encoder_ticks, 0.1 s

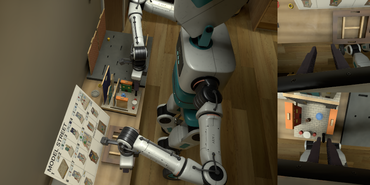R joints 100 16 -105 116 93 -75 109, 324 -17 93, 0 0 -100, -18 -98 0, 18. L joints 102 88 -95 113 93 -96 25, 360 440 158, 0 0 -100, 0 -100 0, 45. Torso joints 358. Base. Camera 360 806 1207, -3 -57 -82, -100 -3 6
3181,2228,859,3372,3109,1192,3288,18,3206,3048,963,3337,3103,959,2336,45,358,0,0,2048

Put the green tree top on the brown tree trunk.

3224,2272,883,3403,3158,1171,3243,23,3208,3047,965,3337,3105,956,2337,45,357,0,0,2048
